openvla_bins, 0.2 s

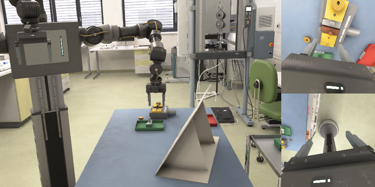R -448 -141 1220, 4 97 25, -90 14 -40, 110. L 92 60 1656, 4 97 25, 99 0 -16, 68. Base. Camera 562, -4 -97 -25

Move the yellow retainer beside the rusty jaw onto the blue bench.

128 128 128 128 128 128 255 128 143 132 128 128 128 159 128 128 128
